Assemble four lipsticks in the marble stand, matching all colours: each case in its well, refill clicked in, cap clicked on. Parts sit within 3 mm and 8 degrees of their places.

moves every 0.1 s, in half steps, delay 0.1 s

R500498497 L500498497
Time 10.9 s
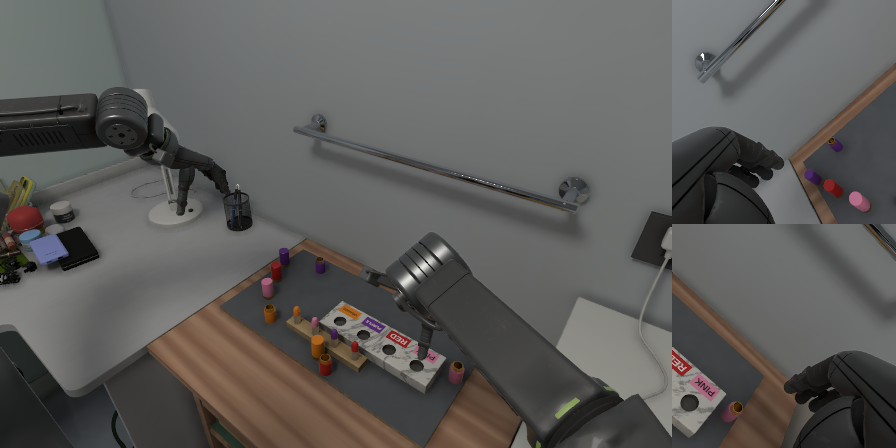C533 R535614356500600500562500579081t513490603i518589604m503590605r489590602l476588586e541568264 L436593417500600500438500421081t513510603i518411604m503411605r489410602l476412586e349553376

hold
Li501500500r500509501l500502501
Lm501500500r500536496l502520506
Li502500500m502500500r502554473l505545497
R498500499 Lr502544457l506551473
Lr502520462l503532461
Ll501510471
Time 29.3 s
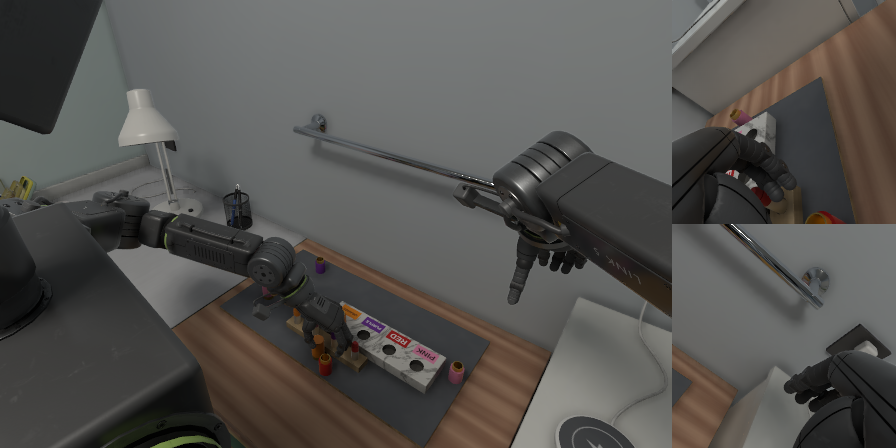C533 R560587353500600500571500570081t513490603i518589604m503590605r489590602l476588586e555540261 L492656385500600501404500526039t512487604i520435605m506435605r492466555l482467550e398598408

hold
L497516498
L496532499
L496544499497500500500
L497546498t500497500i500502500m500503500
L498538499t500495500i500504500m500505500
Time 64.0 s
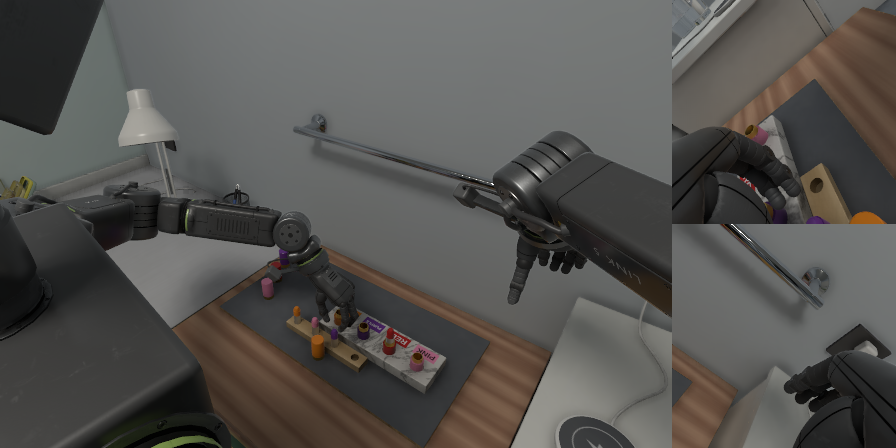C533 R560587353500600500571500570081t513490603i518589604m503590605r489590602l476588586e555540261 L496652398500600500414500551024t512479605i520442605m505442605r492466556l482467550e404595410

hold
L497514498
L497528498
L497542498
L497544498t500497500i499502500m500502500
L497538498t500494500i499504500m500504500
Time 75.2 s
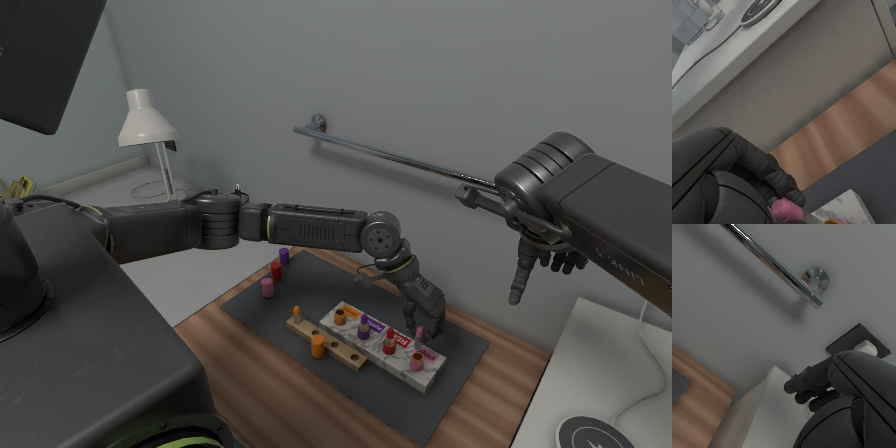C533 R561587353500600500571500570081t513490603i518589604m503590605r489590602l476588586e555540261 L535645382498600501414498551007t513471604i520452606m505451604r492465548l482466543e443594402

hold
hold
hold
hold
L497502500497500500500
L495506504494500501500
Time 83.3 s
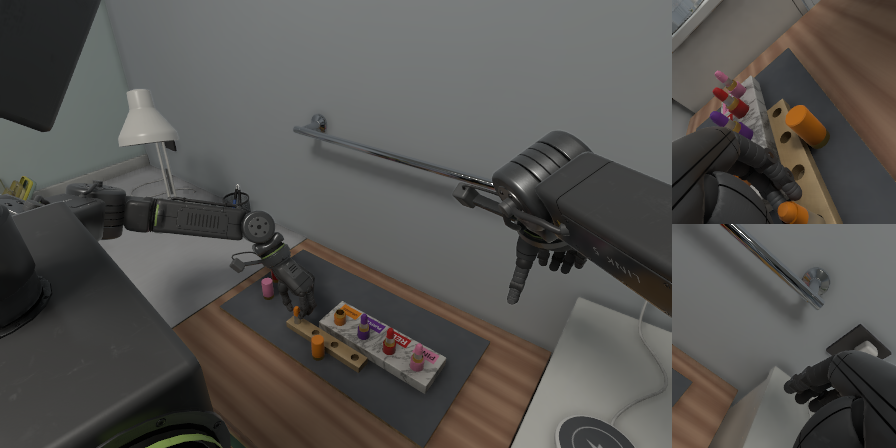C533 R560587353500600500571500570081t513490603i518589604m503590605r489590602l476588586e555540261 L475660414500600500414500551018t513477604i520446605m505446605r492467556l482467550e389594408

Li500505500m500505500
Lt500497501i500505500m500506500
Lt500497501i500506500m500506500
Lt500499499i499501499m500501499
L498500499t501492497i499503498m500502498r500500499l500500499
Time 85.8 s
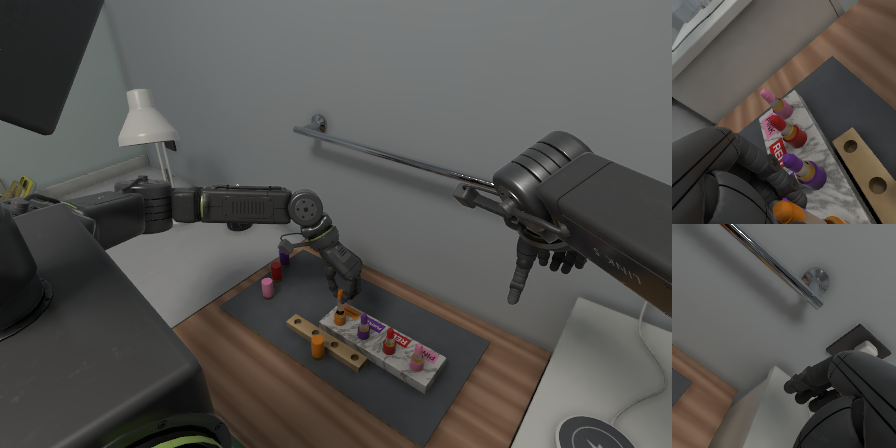C533 R560587353500600500571500570081t513490603i518589604m503590605r489590602l476588586e555540261 L500647412496600503414495551007t513473604i521453606m505453605r492465547l482465543e410593411

L494504501491500495500i497508497r499499500
L493508502489500494500
L494512501
L497512500t501489496i499507497m500505497
L498514499t501491497i499506497m500504498
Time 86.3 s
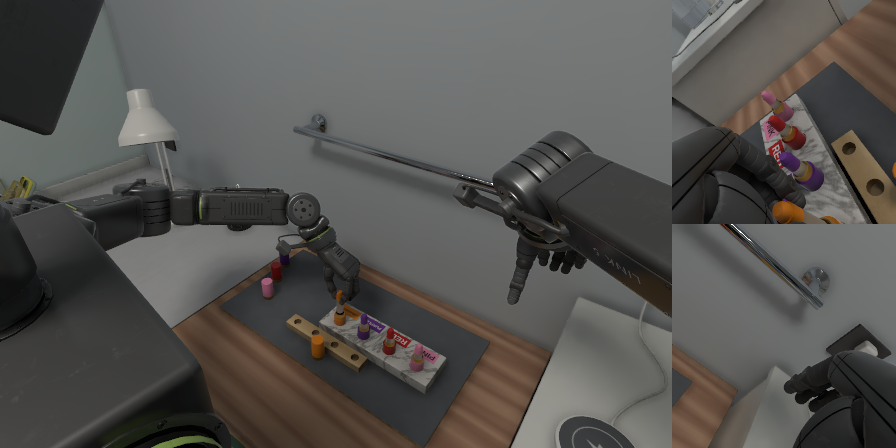C533 R560587353500600500571500570081t513490603i518589604m503590605r489590602l476588586e555540261 L499649412499600498414500551007t513473604i520453606m505453605r491464547l482465543e409594411

L498514499
L498514499
L498512499
L498512499
L498512499
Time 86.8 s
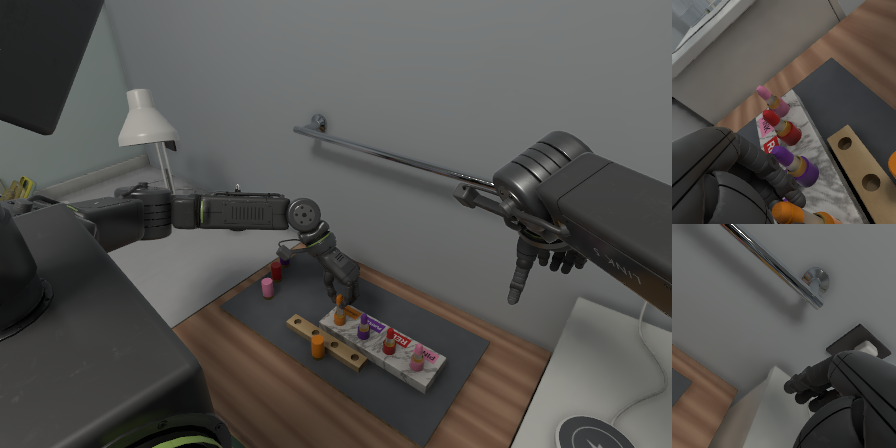C533 R560587353500600500571500570081t513490603i518589604m503590605r489590602l476588586e555540261 L499652412499600498414500551007t513473604i520453605m505453605r491464547l482465543e409595410

L498512499
L498514499
L500514497
L500510497
hold
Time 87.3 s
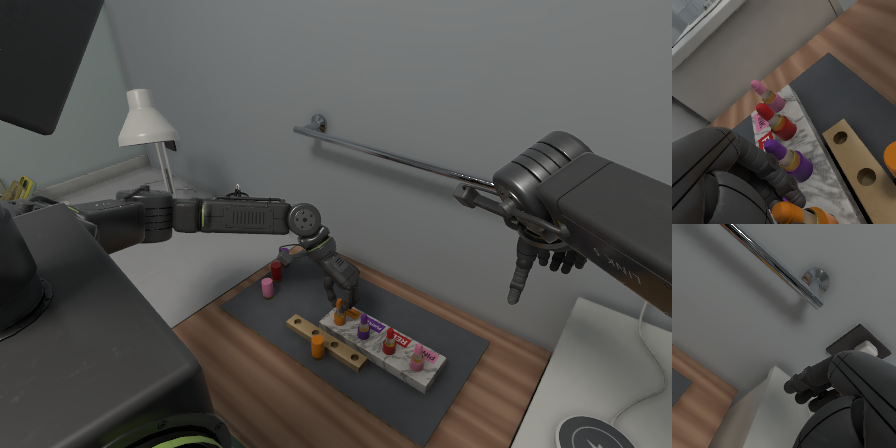C533 R560587353500600500571500570081t513490603i518589604m503590605r489590602l476588586e555540261 L499655412499600498414500551007t513473604i520453605m505453605r491464547l482465543e410597410

hold
L497500498
hold
L498500499
Lt500488496i498507498m500505498
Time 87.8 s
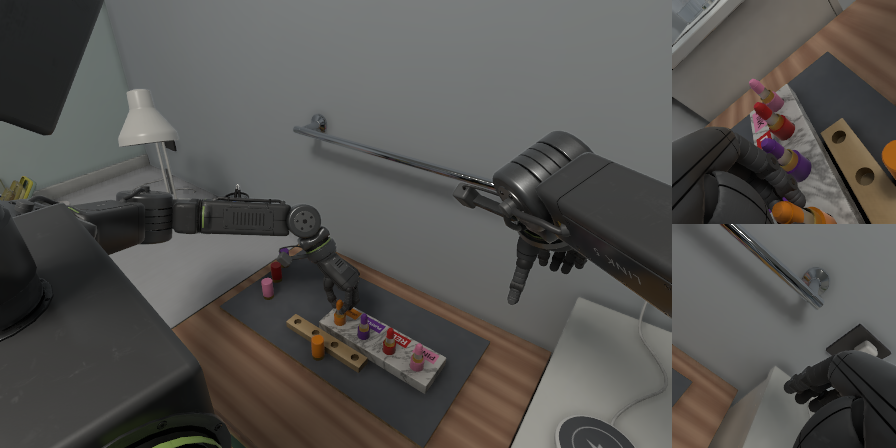C533 R560587353500600500571500570081t513490603i518589604m503590605r489590602l476588586e555540261 L499655412499600498414500551007t513473604i520453605m505453605r491464547l482465543e410597410

L498508499t501482493i498510496m500508496
L498514499t501481493
L498520499t502480493i498511496m500509496
L497522498t502478491i497512495m499511495
L496522499t503475489i496513494m499512494
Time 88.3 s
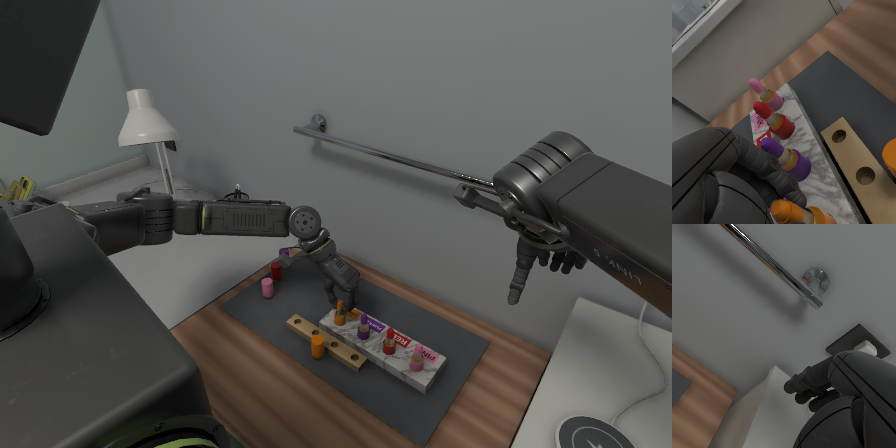C533 R560587353500600500571500570081t513490603i518589604m503590605r489590602l476588586e555540261 L499656412499600498414500551006t512472604i521454605m505453605r491464547l482465543e410598409

Lt504474488m499513493
L497520500
hold
hold
L496508499t503480492i499511496m500509495
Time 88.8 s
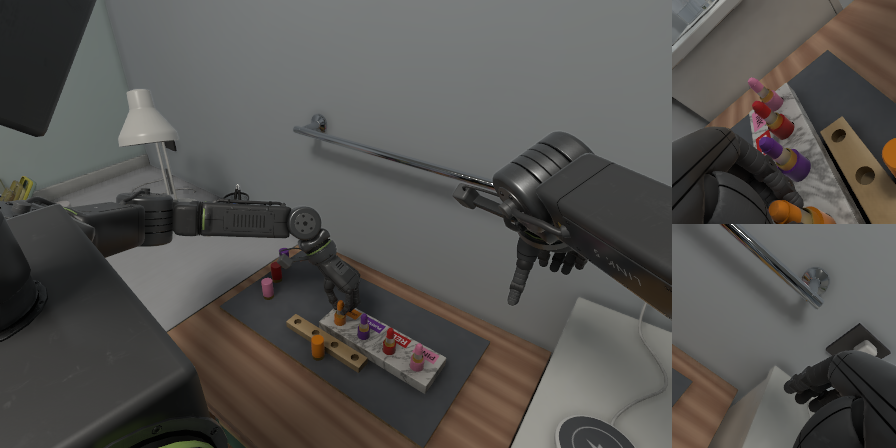C533 R560587353500600500571500570081t513490603i518589604m503590605r489590602l476588586e555540261 L499656412500600499414500551006t512472603i518453605m505454604r491464547l482465543e411598409

L496498499t501493498i500504499m500503499
L496496499t500501500i500499500m500499500
Lt500501500m500499500
Lt500501500i499498500m500498500
Lt500502500i499498500m500497500
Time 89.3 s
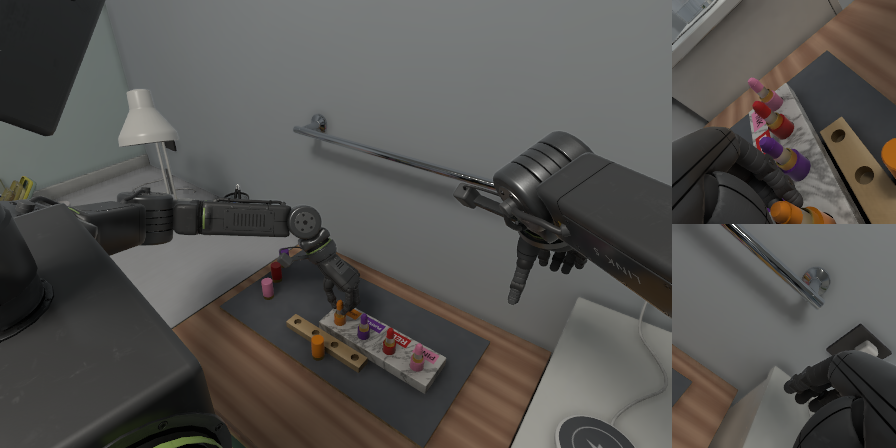C533 R560587353500600500571500570081t513490603i518589604m503590605r489590602l476588586e555540261 L499656412499600498414500551010t512475604i518451605m505452605r491464547l482465543e410598409

Lt500505500i500493500m500492500r500500501l500500501
Lt500506500i501491499m500489500r500502503
Lt501504501i502493500m500492501r500501505l500501503
Lt501501501m500497501r500501503l501502505
L498492499t501504501i501495501m500495501r500500502
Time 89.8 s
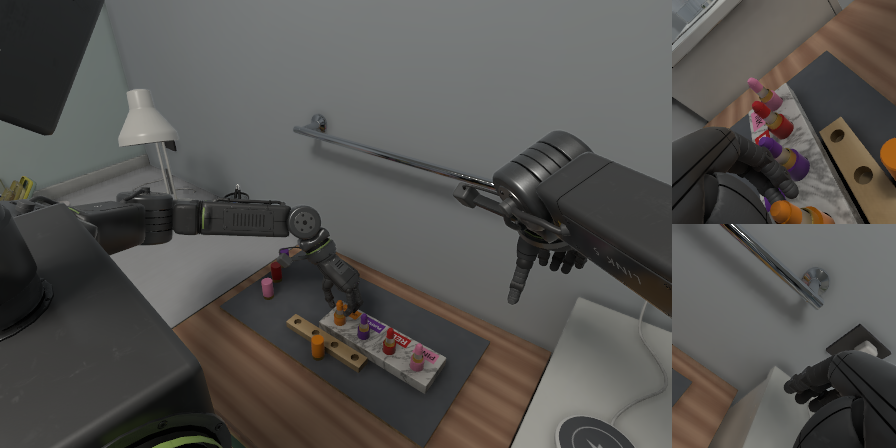C533 R560587353500600500571500570081t513490603i518589604m503590605r489590602l476588586e555540261 L499656412499600498414500551026t512480604i519442605m505441605r491466551l481466545e410598409

L498482499t500506500i501493500m500494500r500500502l500500503
L496460495l500500501e494478508
L489438484r500500502l500500501e483468512
L477438464i500499500l500500501
L461462439501500498500r500500502
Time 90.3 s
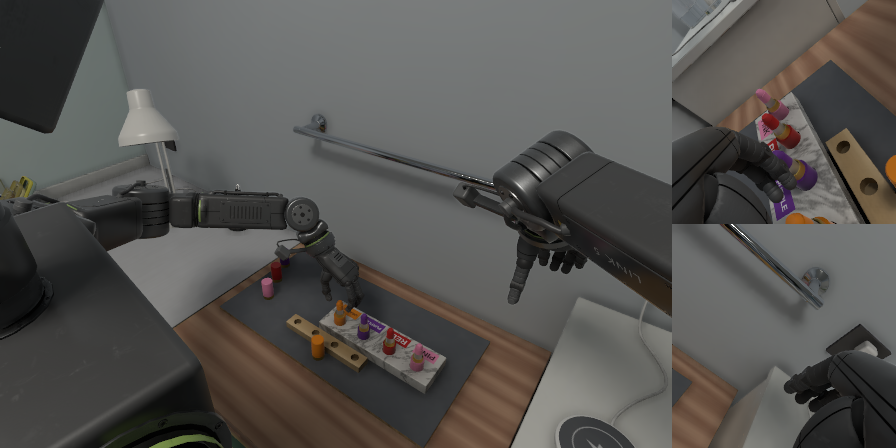C533 R560587353500600500571500570081t513490603i518589604m503590605r489590602l476588586e555540261 L498649411499600499414500551038t512486604i520435605m505436605r491466554l482467549e408595410

L449498422501500498500l501500501
L446528420501500498500
L454540432501500498500
L468540450
L482530471
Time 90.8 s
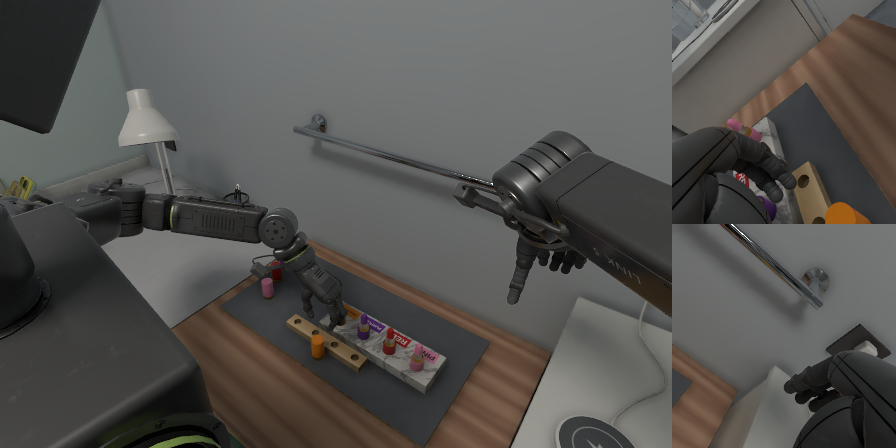C533 R560587353500600500571500570081t513490603i518589604m503590605r489590602l476588586e555540261 L489650397500600500414500551038t512486604i520435605m505435605r491466555l482467550e398593410

hold
hold
hold
hold
L497514498
L494530498
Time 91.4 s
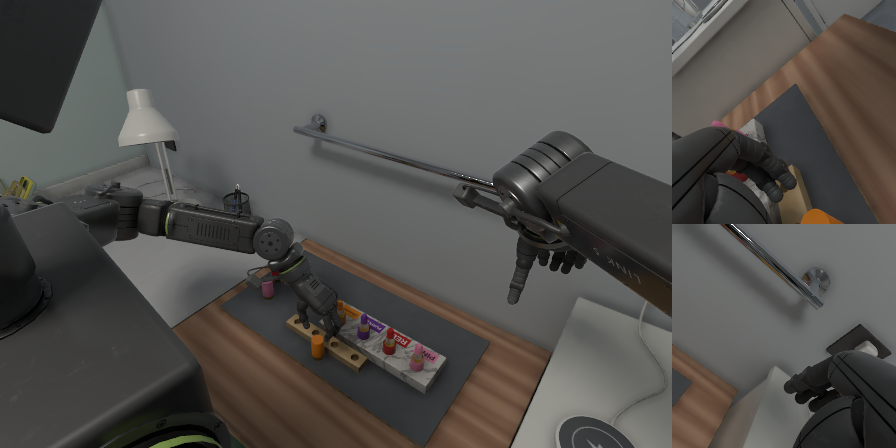C533 R560587353500600500571500570081t513490603i518589604m503590605r489590602l476588586e555540261 L487653394500600500414500551038t512486604i520435605m505435605r491466555l482467550e396595409

L496544499
L496546499t500497500i500503500m500503500
L498538499t500495500i500505500m500505500
L498526499i500505500
L500514497t500496500i500505500m500505500
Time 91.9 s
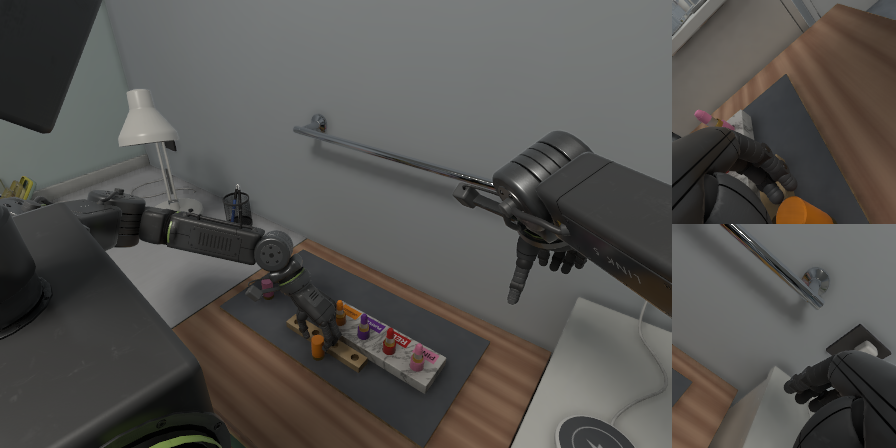C533 R560587353500600500571500570081t513490603i518589604m503590605r489590602l476588586e555540261 L487661394500600500414500551034t512484604i520437605m505438605r491466555l482467550e397598408

Lt500496500i500505500m500505500
Lt500496500i500505500m500505500
Lt500496500i500505500m501505500
Lt500501500i500505500m501500500
Lt500501500i500505500
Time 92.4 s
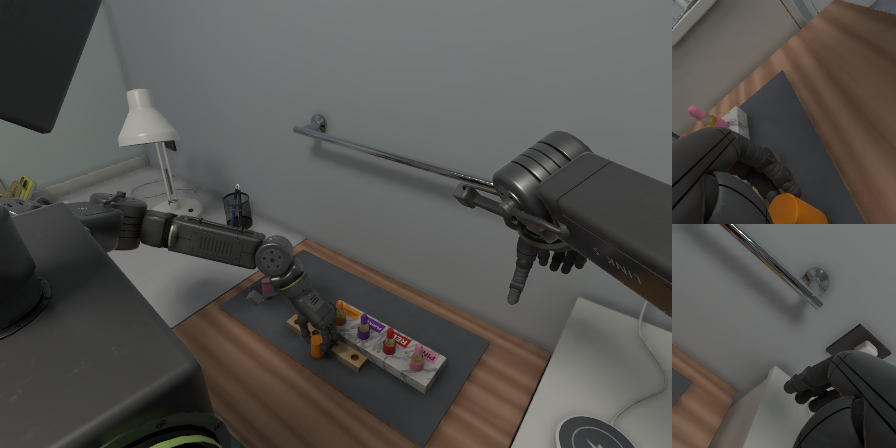C533 R560587353500600500571500570081t513490603i518589604m503590605r489590602l476588586e555540261 L487663394500600500414500551022t513479605i520445605m505444606r491466555l482467550e397599408

Lt500494499i500501500m500503499
Lt501487497i499502499m499506498r500500498l500500498
L498492499t501490498i499501499m499504499
L498478499t501491498i499503499m500505499r500500498
L502452501t501490498i499505498m500506498r500500498l501500498
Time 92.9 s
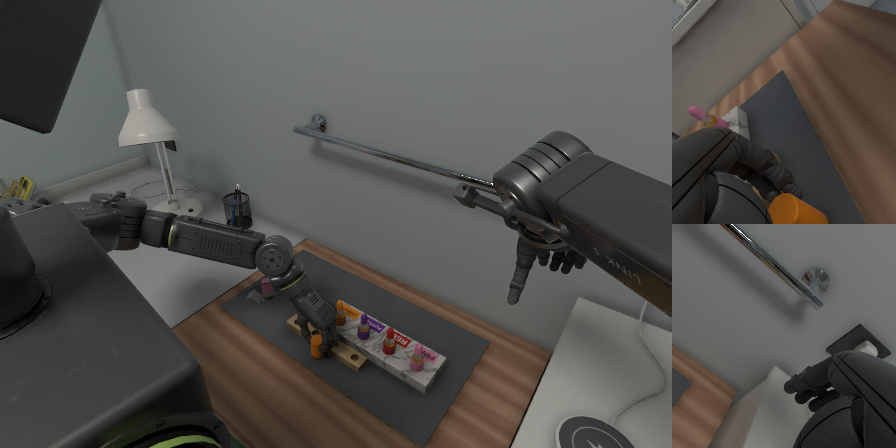C533 R560587353500600500571500570081t513490603i518589604m503590605r489590602l476588586e555540261 L487663394500600500414500551020t513478604i520446606m505445605r491466554l482467548e397598408

L505420506r500500498e499466514
L514400518t501489497r500500498l501500498e506458518
L526392535r500500498l500500498
L540406556t501487497i499505499m500507498r500500498
L553430575i499506499r500500498l500500498
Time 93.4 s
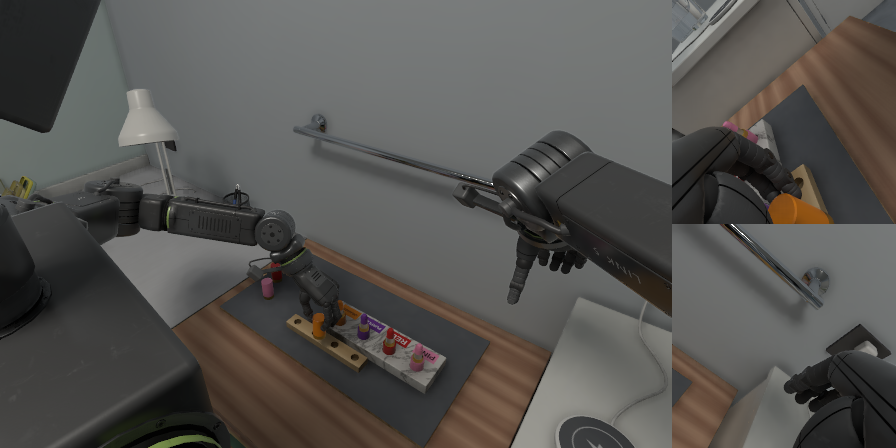C533 R560587353500600500571500570081t513490603i518589604m503590605r489590602l476588586e555540261 L489648397500600500414500551020t513478604i520446605m505445605r492466551l483467546e397592410

L553458575m500507497r500499498
L543486559t501485496i499507498m500508497r500499498l500499498
L527500537
L512504517r500499499
Lr500499499l500499500
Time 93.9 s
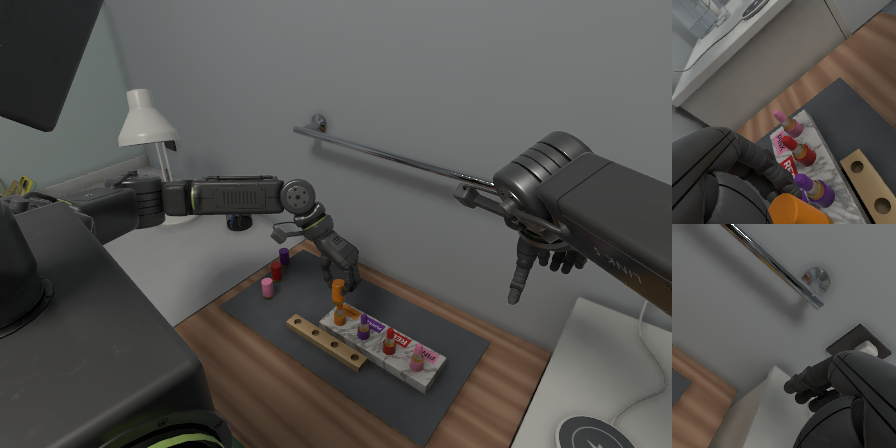C533 R560587353500600500571500570081t513490603i518589604m503590605r489590602l476588586e555540261 L499640411500600499414500551019t513478604i520447605m505445606r492465548l482466543e407591412

hold
hold
hold
L497504500501500498500
L496510502
L496522502
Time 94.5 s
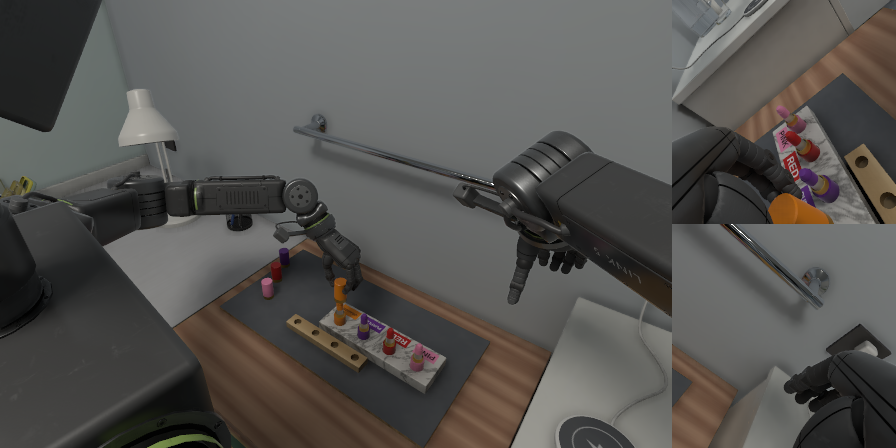C533 R560587353500600500571500570081t513490603i518589604m503590605r489590602l476588586e555540261 L499640411500600500414500551019t513478604i520447605m505445606r492464547l482465543e407591412

L497532500501500498500
L497538498
L498538499
L498534499
L498530499
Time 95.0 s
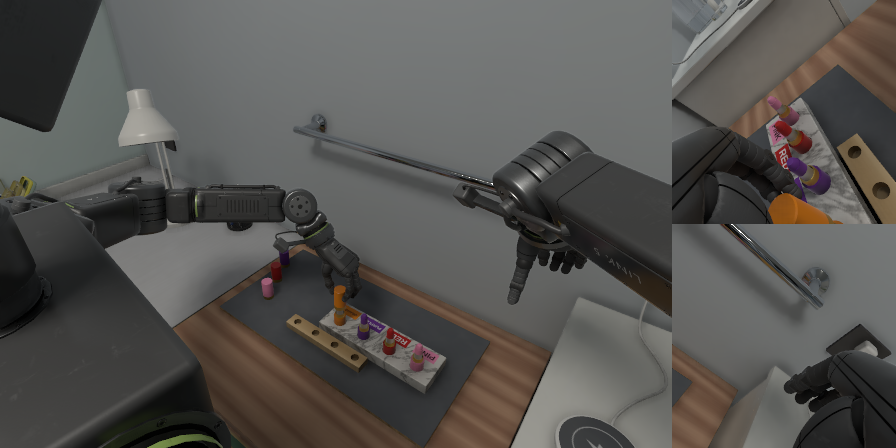C533 R560587353500600500571500570081t513490603i518589604m503590605r489590602l476588586e555540261 L499646412501600500414501551019t513478604i520447605m505445606r492464547l482465543e407593411

L498522499
L498516499
hold
hold
hold
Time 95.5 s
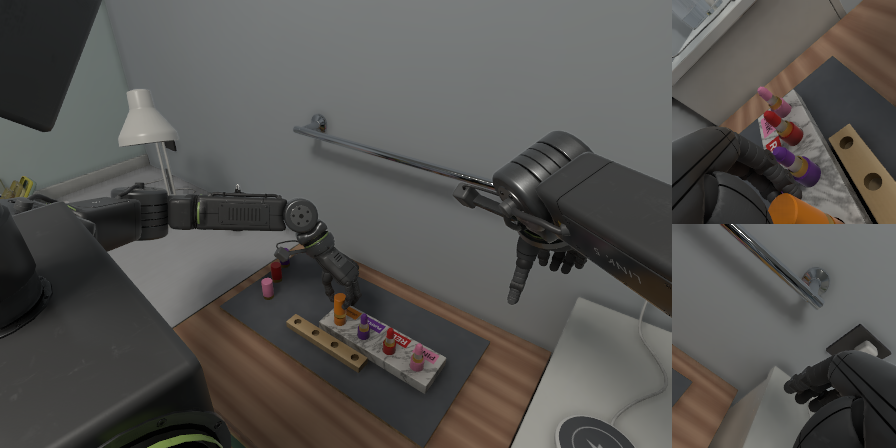C533 R560587353500600500571500570081t513490603i518589604m503590605r489590602l476588586e555540261 L499651412501600501414501551019t513478604i520447605m505445606r492464547l482465543e408596410

hold
Lt500492498i500503499m500504498
L498496499t501500500i500501500m500501500
Lt500501500i500499500m500499500
Lt500501500i500498500m500498500
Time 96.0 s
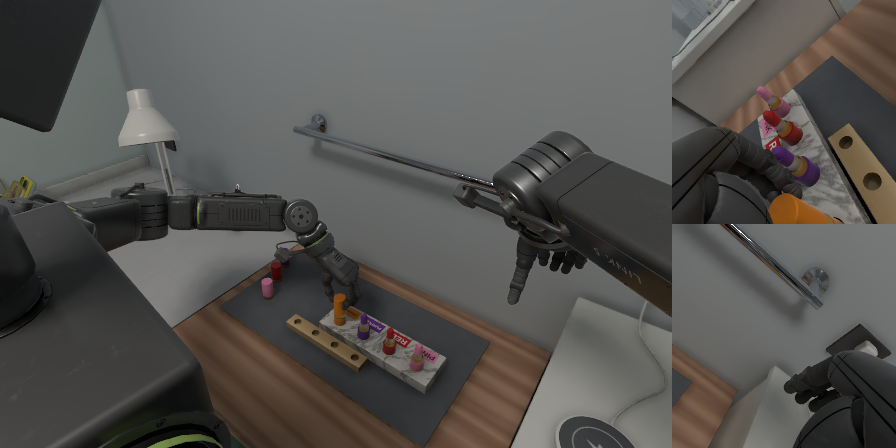C533 R560587353500600500571500570081t513490603i518589604m503590605r489590602l476588586e555540261 L499651412501600501414501551022t513480605i520446605m506445606r492464547l482465543e408596410

Lt500501500i500497500m500497500
Lt500502500i500497500m500497500
Lt500508500i500491500m500492500r500500501l500500501
Lt500506500r500501505l501502503
Ll500502504
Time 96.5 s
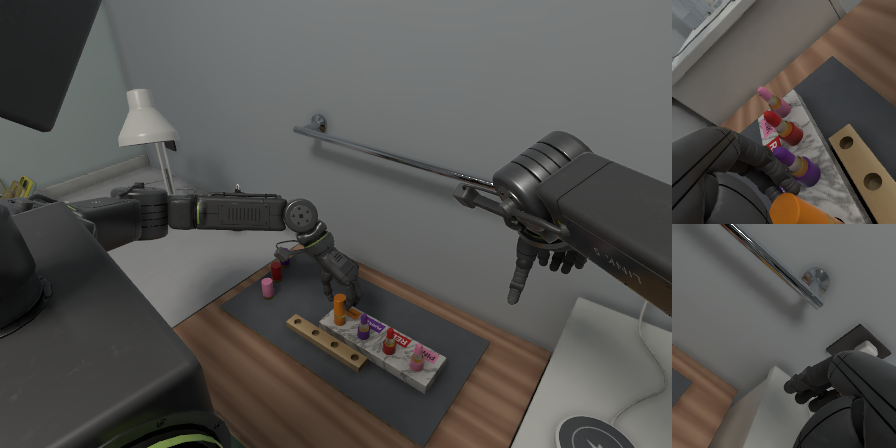C533 R560587353500600500571500570081t513490603i518589604m503590605r489590602l476588586e555540261 L499651412501600501414501551036t513486605i520437606m506437606r492465549l482466544e408595410

Lr500501503l500501502
L498490499r500500502l500500501
L497474498l500500501
L489448504r500500502e489472511
L475418513500498500500l500500501
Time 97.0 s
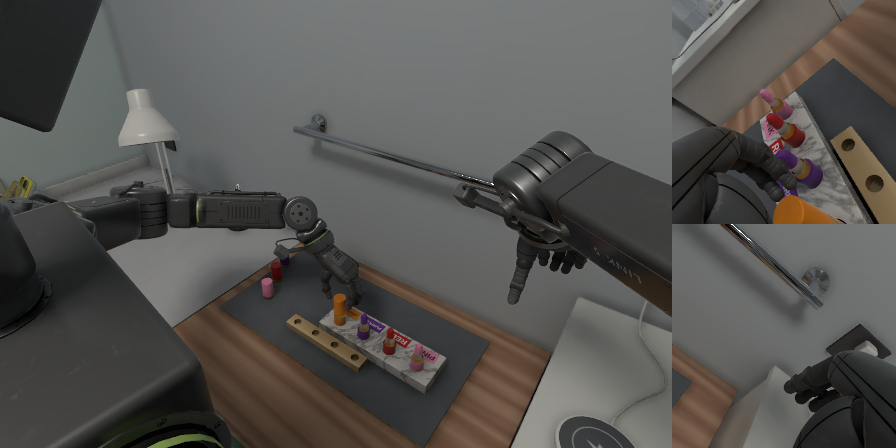C533 R560587353500600500571500570081t513490603i518589604m503590605r489590602l476588586e555540261 L499649412501600501414501551039t513487605i520435605m506435606r492466553l482467547e408595410

L451418530500496500500r500500502l501500501
L423448547499494502500l501500501
L399488561499494502500l500500501
L389520568499494502500l500500502
L385538570499494502500r500501500
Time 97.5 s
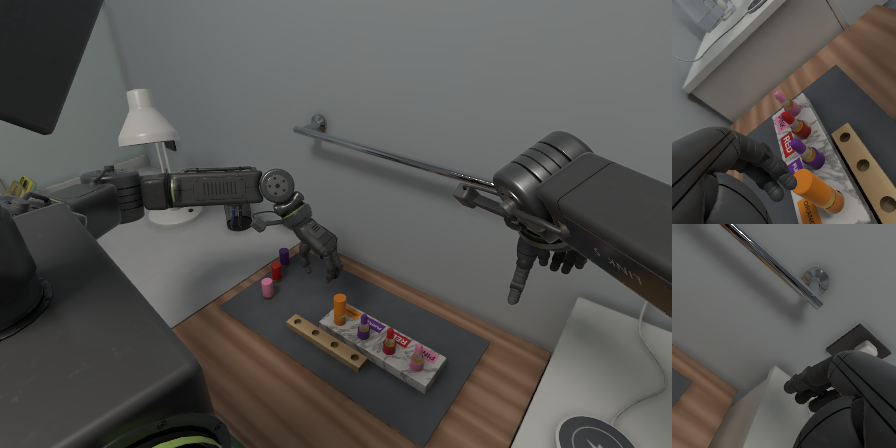C533 R560587353500600500571500570081t513490603i518589604m503590605r489590602l476588586e555540261 L485638420501600500412501548039t513487605i520435605m506435606r492466555l482467549e397588412

L385544570499494502500
L387548570502494501500
L390550566502494501500e454492487
L405550557e469492491
L430544541e485502493
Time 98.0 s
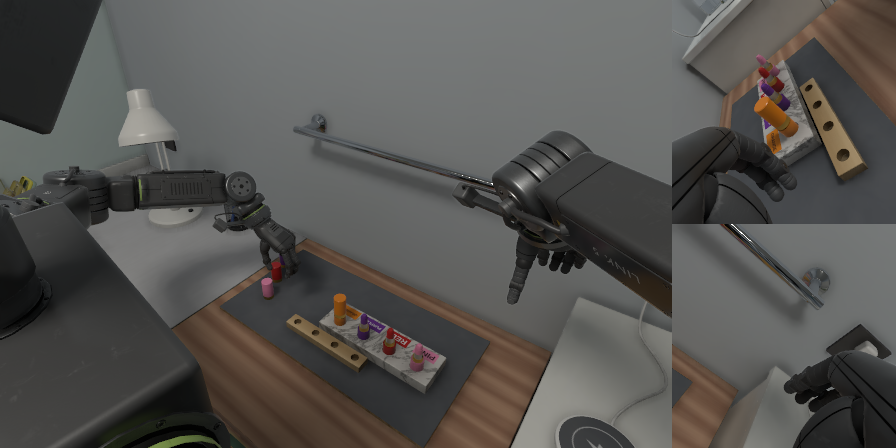C533 R560587353500600500571500570081t513490603i518589604m503590605r489590602l476588586e555540261 L460649436501600500410501544039t513487605i520435605m506435606r492467555l482467550e382586408

L458534525500498503500
hold
hold
hold
hold
L497514498501500498500
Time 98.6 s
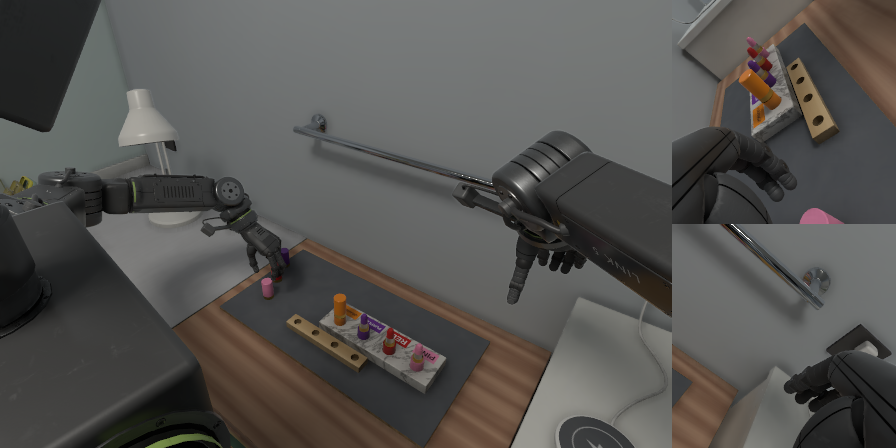C533 R560587353500600500571500570081t513490603i518589604m503590605r489590602l476588586e555540261 L455654439500600500410500543039t513487605i520435605m506435606r492467555l482467550e381587408

L497528498
L497542498
L497544498t500497500i500503500m500504500
L500536497t500495500i500505500m500506500
L500526497t500495500i500505500m500506500
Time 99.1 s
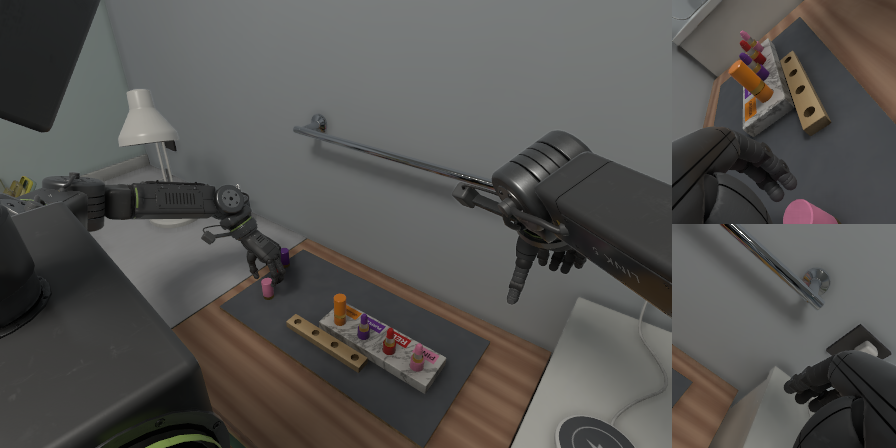C533 R560587353500600500571500570081t513490603i518589604m503590605r489590602l476588586e555540261 L455660439500600500410500543036t513486605i520437605m506437606r492467555l482467550e382590407

L500514497t500495500i500506500m500506500
Lt500495500i500506500m500506500
Lt500495500i500506500m500506500
Lt500495500i500506500m500506500
Lt499500500i500506500m500501499
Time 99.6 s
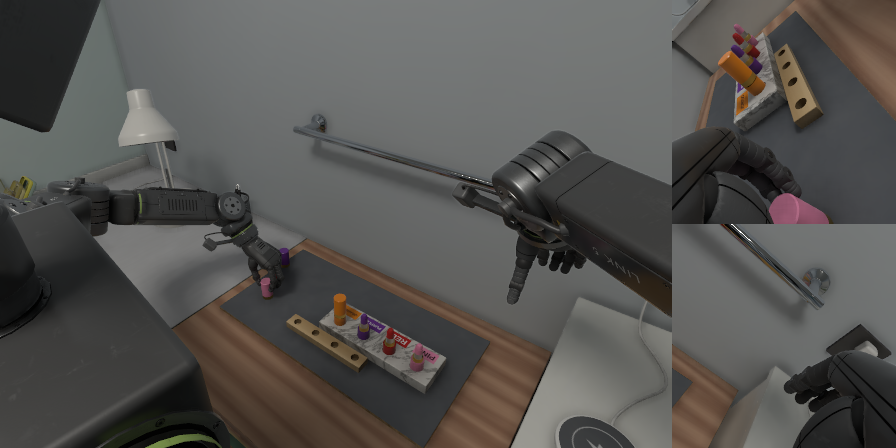C533 R560587353500600500571500570081t513490603i518589604m503590605r489590602l476588586e555540261 L455663439500600500410500543022t513480605i520445606m506445606r492467555l482467550e383591407

Lt500495499i499502499m500503498
Lt501489497i499503498m499505497r500499499l500500499
Lt502483495i499504498m499508497r500500497l500500498
L500488497t501487497m500506498l501500498
L501472496r500500498l501500498
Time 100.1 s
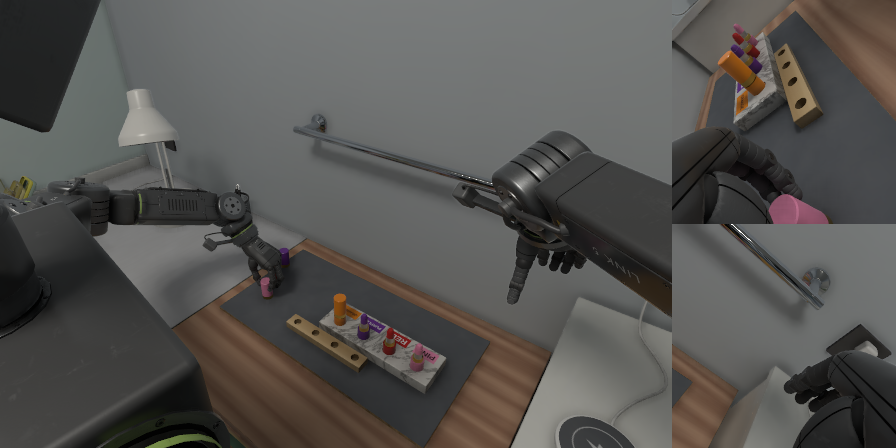C533 R560587353500600500571500570081t513490603i518589604m503590605r489590602l476588586e555540261 L455663439500600500410500543020t513479605i520447605m505446605r492466554l482467549e383591407

L510444490m500507498r500500498l501500498
L525416481r500500498
L547402466
L572406447r500500498l500500498
L590424433t500487496i499506498m500508497r500500498e531486516
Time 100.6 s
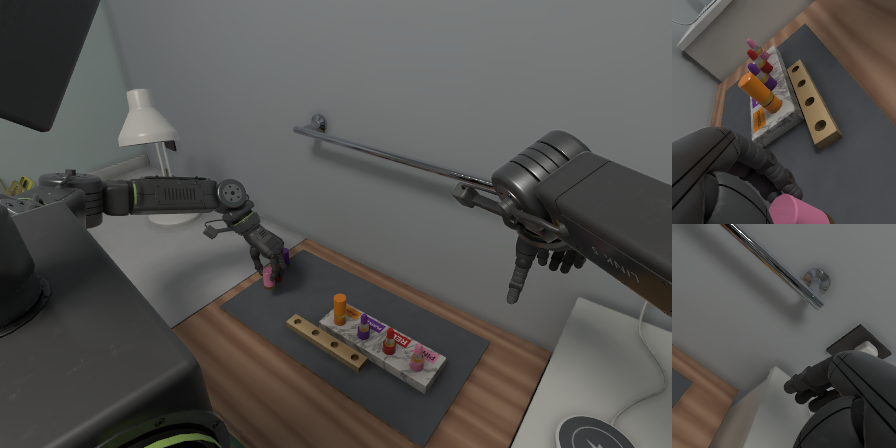C533 R560587353500600500571500570081t513490603i518589604m503590605r489590602l476588586e555540261 L458651437500600501410500543020t513479605i520447605m505446606r492466551l483467547e381587408

L604446422r500500498l500500498e549498518
L612462418r500499498e562508518
L615470415498500499500t501487497l500499499e576516516
L616474413t501488498i499505499m499507498l500499499e583518514
L616476413r499499499e590514512
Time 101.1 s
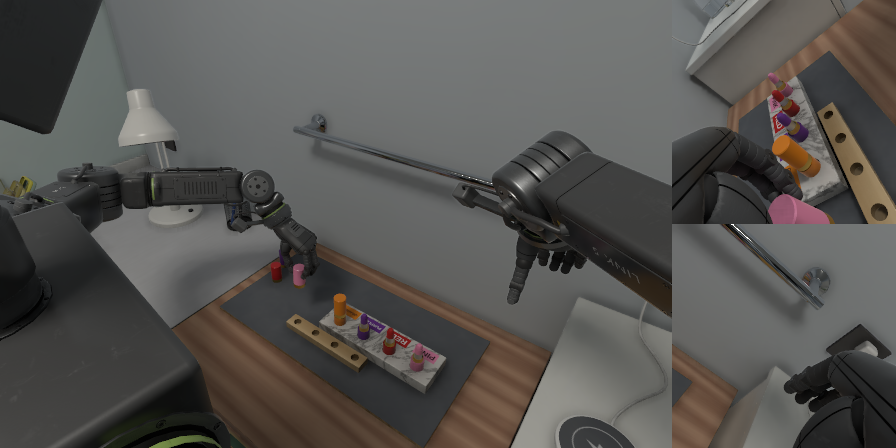C533 R560587353500600500571500570081t513490603i518589604m503590605r489590602l476588586e555540261 L479640422500600500410499543020t513479604i520447605m506446606r492466548l482467544e390586411

L616478413l500499499
L618478414t501487497m500507497r499499499
L618478414t501486496i499506498m500508496r500499500
L618478414t501484495i499507498m500509496r500499500
L615478415
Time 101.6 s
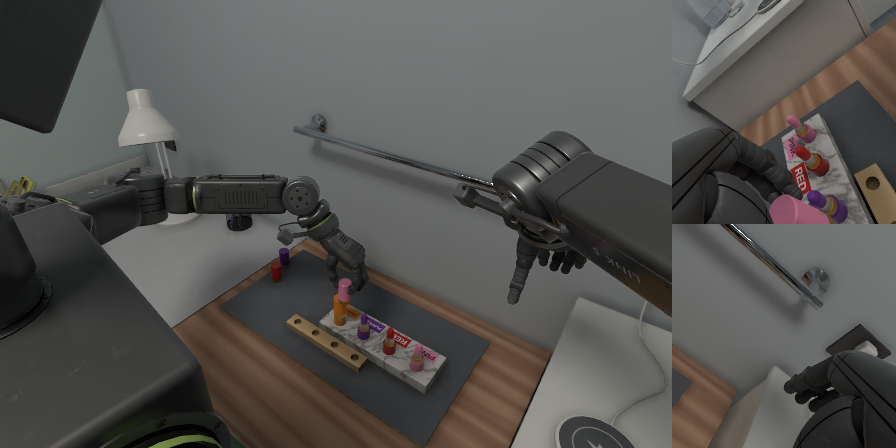C533 R560587353500600500571500570081t513490603i518589604m503590605r489590602l476588586e555540261 L504636405500600500410500543020t513479605i520447605m506446606r491465547l482465543e410589412

L615480415
L614492416
L610508418e615504460
L591526432
L561538454
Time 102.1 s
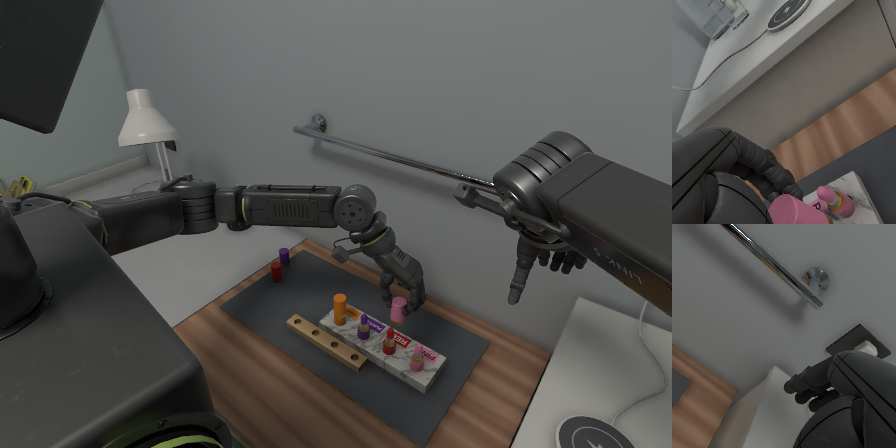C533 R560587353500600500572500570081t513490603i518589604m503590605r489590602l476588586e555540261 L528634388499600500410500544019t513479604i520447605m506446606r491464547l482465543e434591407

L531536476
L510524490
Lt501486496i499506498m499508497
Lt501488498i499505499m499506498
hold
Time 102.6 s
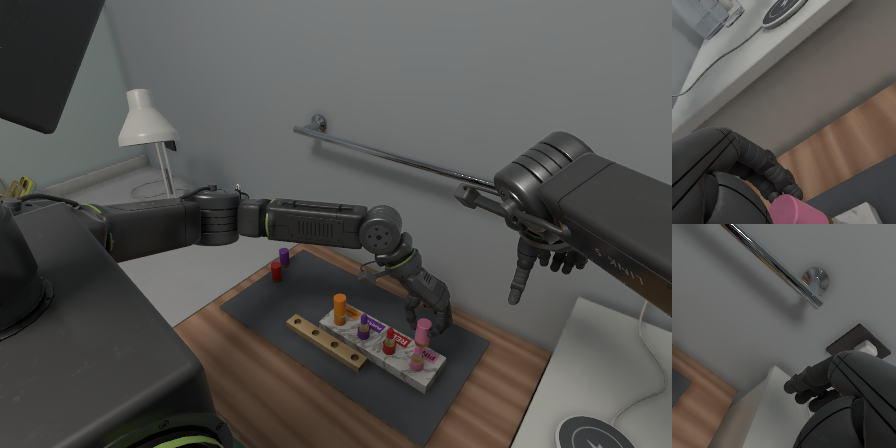C533 R560587353500600500571500570081t513490603i518589604m503590605r489590602l476588586e555540261 L537639382500600500410500543019t513479604i520447605m506446606r491464547l482465543e443593403

Lt501488497
hold
hold
hold
L494498501
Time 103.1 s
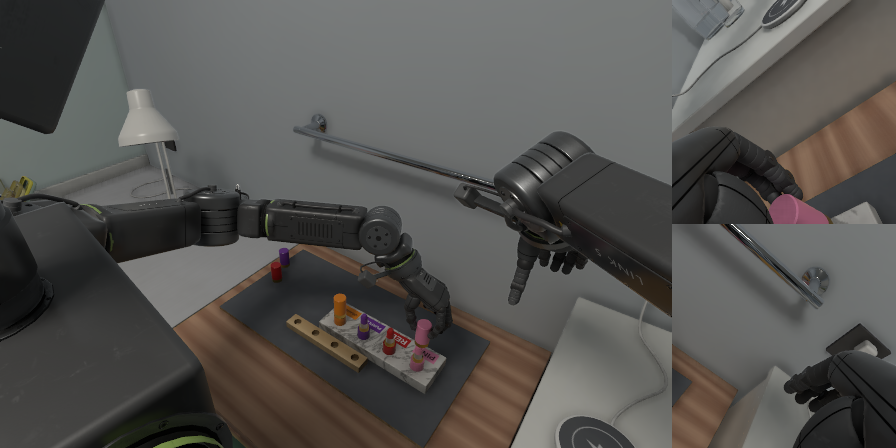C533 R560587353500600500571500570081t513490603i518589604m503590605r489590602l476588586e555540261 L537640382500600500410500543020t513479605i520447606m505446606r491464547l482465543e443593403

hold
hold
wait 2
L497504500
L494510501498500499500
L494522501
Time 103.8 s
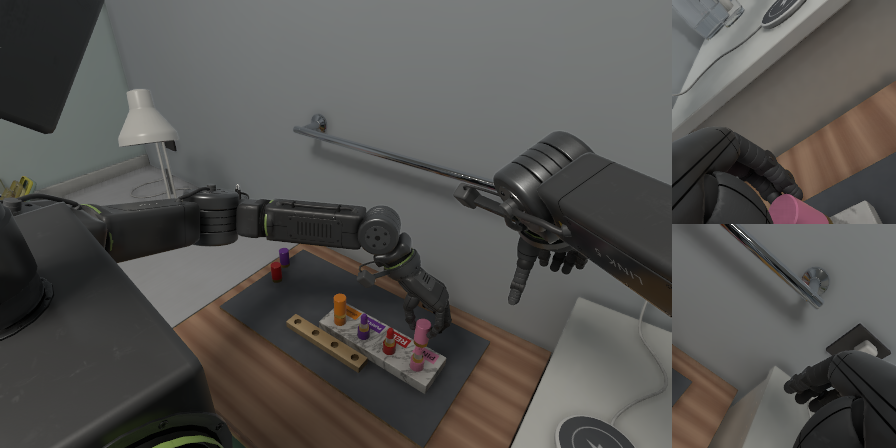C533 R560587353500600500571500570081t513490603i518589604m503590605r489590602l476588586e555540261 L536640382500600500410500543020t513479605i520447606m505446606r491464547l482465543e442593403

L496532502
L497538500
L498540499
L497534498
L498528499
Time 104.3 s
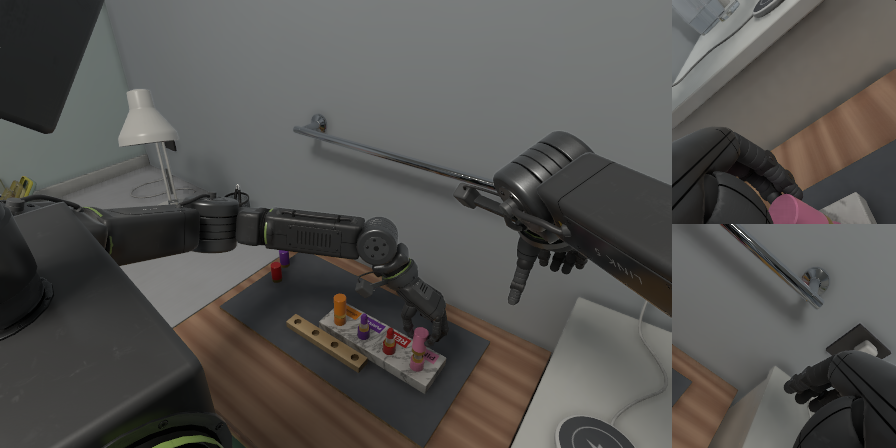C533 R560587353500600500571500570081t513490603i518589604m503590605r489590602l476588586e555540261 L536646382500600499410501544020t513479605i520447606m505446606r491464547l482465543e442597402

L496522499
L496518499
L497510500
hold
hold
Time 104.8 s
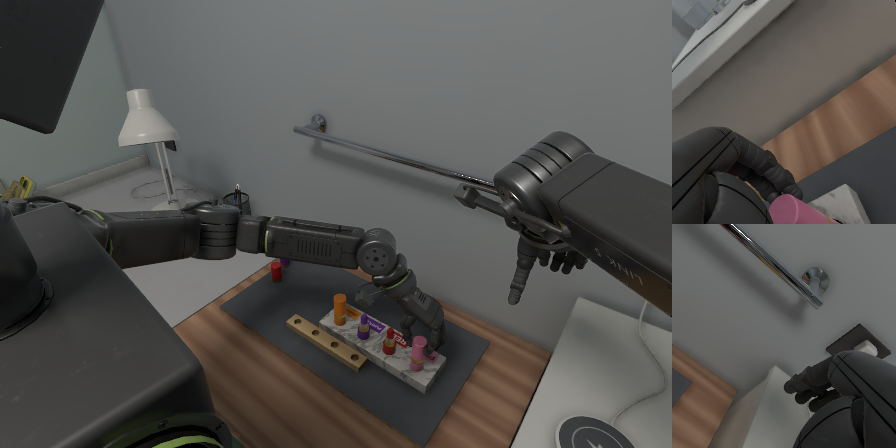C533 R560587353500600500571500570081t513490603i518589604m503590605r489590602l476588586e555540261 L536651382501600499410501544020t513479605i520447606m505446606r491464547l482465543e442599400

hold
L498498499t500494499i500503499m500503499
L498496499t500500501i500501500m500501500
Lt500501500i500499500m500499500
Lt500501500i500498500m500498500
Lt500501499i500497500m500497500
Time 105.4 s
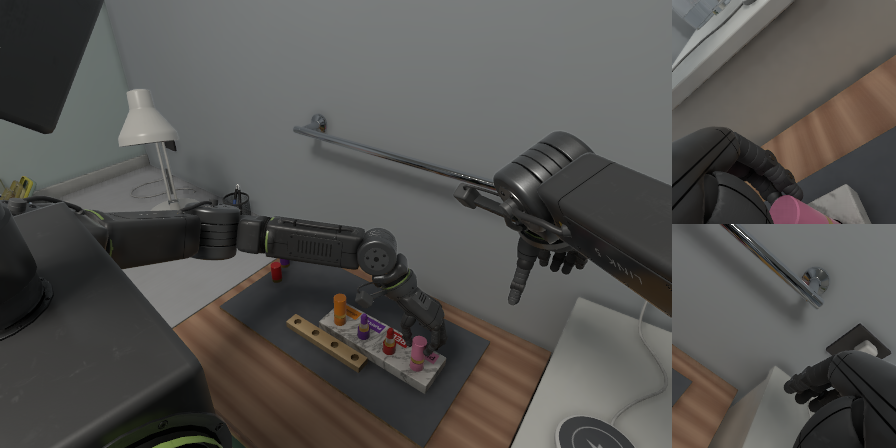C533 R560587353500600500571500570081t513490603i518589604m503590605r489590602l476588586e555540261 L536651382501600499410501543022t513481605i520447606m505445606r491464547l482465543e442599400

Lt500502500i500497500m500497500
Lt500507500i500490500m500491500r500500502l500500502
Lt500506500i500490500r500501503l500501503
Lt500503499i500493499m500494499r500502506l501503504
Ll500501504
